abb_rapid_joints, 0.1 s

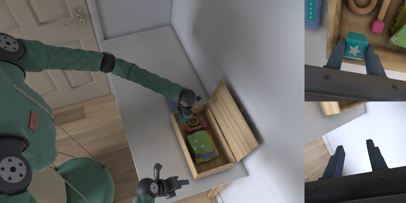R joints 37 72 -69 131 8 -59 -10, 642 -345 1027, 77 1 -64, 64 0 77, 40. L joints 45 19 -58 84 46 -96 50, 802 26 897, 0 0 -100, 0 -100 0, 35. Torso joints 891. Base. Camera 451 -537 2155, 14 49 -86, 96 -29 -1
T_ROB_R: MoveAbsJ [36.6,71.8,-68.5,131.3,7.6,-59.0,-10.5], vmax, fine, tool0;
T_ROB_R: g_MoveTo 40.4;
T_ROB_L: MoveAbsJ [44.7,19.5,-57.9,84.2,46.1,-95.7,49.9], vmax, fine, tool0;
T_ROB_L: g_MoveTo 35.0;
Set_torso [890.6];
Set_base [0.0,0.0,0.0];

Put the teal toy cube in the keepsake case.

T_ROB_L: MoveAbsJ [44.1,19.1,-58.2,83.0,45.4,-94.3,49.4], vmax, fine, tool0;
T_ROB_L: g_MoveTo 30.3;
